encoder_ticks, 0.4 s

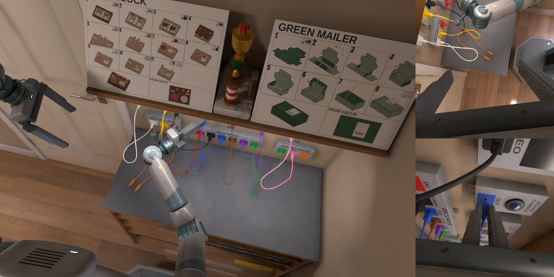R joints 35 -5 -41 84 -66 -83 -23, 778 -118 265, 80 -60 0, 0 0 100, 12. L joints 119 65 -90 114 121 -84 -19, 504 272 489, 13 -41 -90, -96 -29 0, 128. Torso joints 766. Base. Camera 81 -250 1285, 52 8 -85, 21 -98 4
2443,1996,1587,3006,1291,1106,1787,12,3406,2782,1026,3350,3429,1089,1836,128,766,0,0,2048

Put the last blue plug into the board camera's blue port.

2460,1997,1593,2974,1303,1130,1801,0,3404,2780,1025,3347,3428,1089,1834,128,766,0,0,2048
